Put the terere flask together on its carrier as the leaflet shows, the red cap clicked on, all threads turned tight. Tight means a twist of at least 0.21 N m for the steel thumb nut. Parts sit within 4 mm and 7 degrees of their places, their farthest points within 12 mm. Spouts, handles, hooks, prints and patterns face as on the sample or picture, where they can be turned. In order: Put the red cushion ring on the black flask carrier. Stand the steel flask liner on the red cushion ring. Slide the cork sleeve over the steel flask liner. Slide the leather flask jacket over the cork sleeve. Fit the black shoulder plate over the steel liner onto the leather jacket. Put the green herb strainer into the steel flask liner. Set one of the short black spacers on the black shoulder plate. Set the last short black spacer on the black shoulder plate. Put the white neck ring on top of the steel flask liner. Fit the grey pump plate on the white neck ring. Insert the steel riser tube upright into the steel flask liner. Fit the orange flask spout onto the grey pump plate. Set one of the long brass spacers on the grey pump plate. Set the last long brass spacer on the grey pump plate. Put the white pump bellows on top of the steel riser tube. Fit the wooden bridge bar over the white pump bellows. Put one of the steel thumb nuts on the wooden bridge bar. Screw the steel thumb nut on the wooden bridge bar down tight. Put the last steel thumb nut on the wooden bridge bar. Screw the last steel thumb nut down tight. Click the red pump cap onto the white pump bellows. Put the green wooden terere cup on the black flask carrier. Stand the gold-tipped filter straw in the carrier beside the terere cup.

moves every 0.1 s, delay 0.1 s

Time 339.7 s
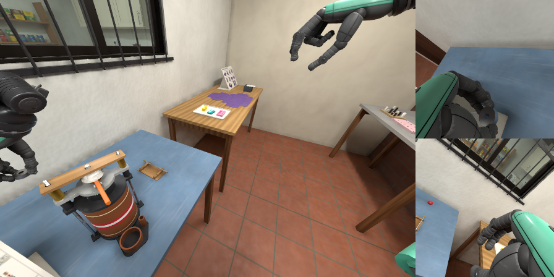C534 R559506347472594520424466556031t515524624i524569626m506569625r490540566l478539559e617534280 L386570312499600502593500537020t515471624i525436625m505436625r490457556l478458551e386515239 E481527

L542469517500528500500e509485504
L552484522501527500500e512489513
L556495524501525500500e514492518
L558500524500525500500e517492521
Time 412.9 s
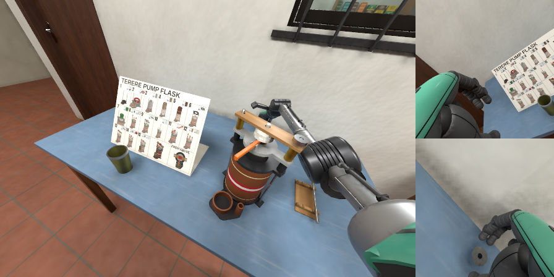C540 R584612414500600500517500598048t515515624i524578626m506578625r490540566l478539559e575558306 L386502277509594533472534410040t515481624i524426626m506426625r490459566l479461560e378531190 E481527

hold
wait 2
Rt500503500i500497500m500497500
Rt500505500i500495500m500495500
Rt500505500i500495500m500495500
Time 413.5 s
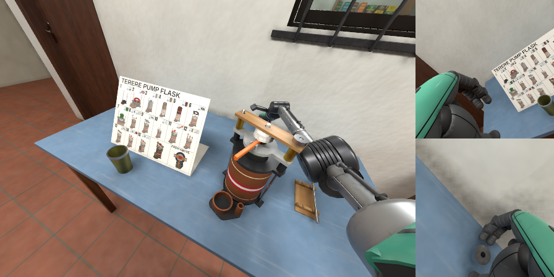C540 R584614414500600500517500598047t515516624i524578626m506578625r490540566l478539559e574558306 L386502277510594533472534410040t515481624i524426626m506426625r490459566l479461560e378531190 E481527

Rt500504500i500495500m500495500
Rt500504500i500494500m500495500
Rt500504500i500494500m500495500
Rt500504500i500494500m500495500
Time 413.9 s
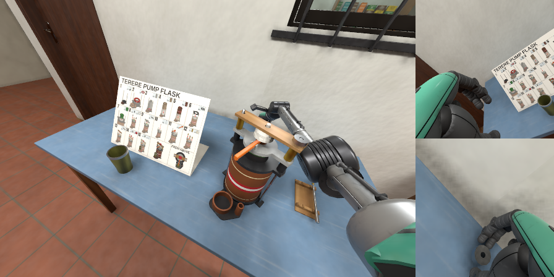C540 R584614414500600500517500598035t515522624i524572626m506571625r490540566l478539559e574558306 L386502277510594533472534410040t515481624i524426626m506426625r490459566l479461560e378531190 E481527

Rt500504500i500494500m500495500
Rt500504500i500493500m500495500
Rt500504500i500493499m500495500
Rt500499500i500493499m500501500
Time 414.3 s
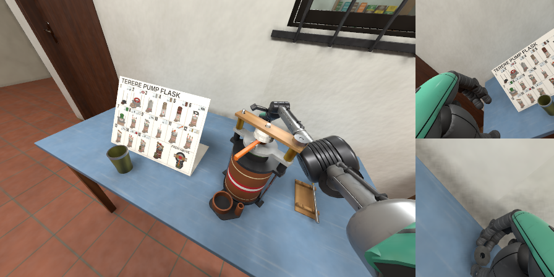C540 R584614414500600500517500598025t515526625i524566626m506565626r490540566l478539559e574558306 L386502277510594533472534410040t515481624i524426626m506426625r490459566l479461560e378531190 E481527

Rt500507499i499496499m500497499
Rt501519495i498492498m499492497r500500497l500500498
Rt503529490i498487495m499487494l501500497
Rt504529489i498486495r500500497
